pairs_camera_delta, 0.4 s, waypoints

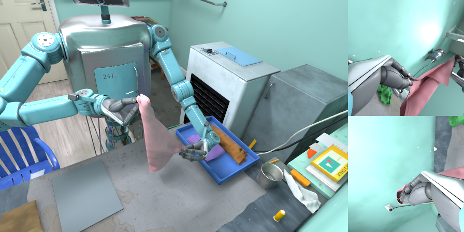R -91 -41 553, 78 -46 -42, 49 87 -3, 0, tips 14 42 124, 21 50 125, 3 46 125. L 35 135 757, -91 -6 -42, -35 -44 83, 0, tips 17 -41 125, 23 -50 126, 3 -44 124. Base. Camera 814, 9 -77 -64

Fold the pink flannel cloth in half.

R: position x=-10 y=+4 z=+4 rotation rx=-15.9 ry=+4.0 rz=+3.2 thumb thumb_x=+4 thumb_y=+24 thumb_z=-11 index index_x=-2 index_y=-17 index_z=-8 middle middle_x=+2 middle_y=-8 middle_z=-4 | L: position x=+0 y=-5 z=+4 rotation rx=-0.1 ry=+2.9 rz=-2.6 thumb thumb_x=+2 thumb_y=-26 thumb_z=-11 index index_x=-4 index_y=+17 index_z=-8 middle middle_x=+1 middle_y=+5 middle_z=-3 | base forward=+0 left=+0 turn_left=+0.0
